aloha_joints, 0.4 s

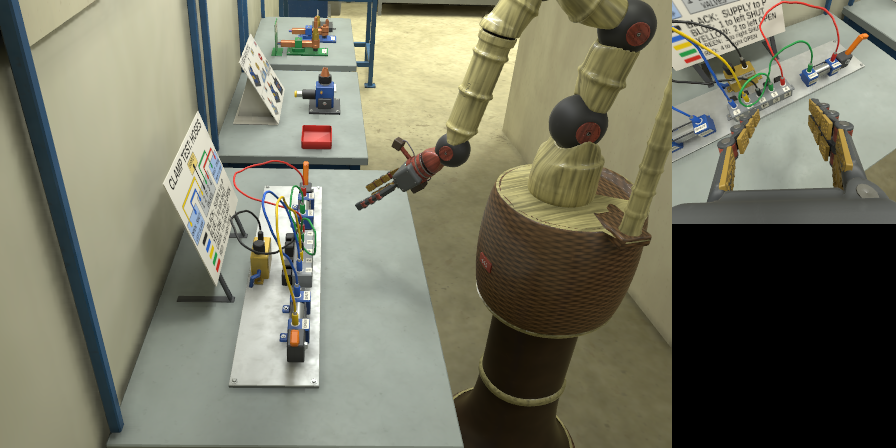R joints 11 -13 65 115 -142 37 -11, 467 -187 1083, 56 -48 -67, -65 -76 1, 75. Torso joints 408. Base. Camera 901 1121 1880, -22 -81 -54, -97 24 3
[0.193, -0.233, 1.132, 2.013, -2.487, 0.640, -0.195, 0.57, 0.408, 0.000, 0.000, 0.000]

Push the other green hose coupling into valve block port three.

[0.194, -0.237, 1.132, 2.017, -2.487, 0.642, -0.194, 0.57, 0.408, 0.000, 0.000, 0.000]
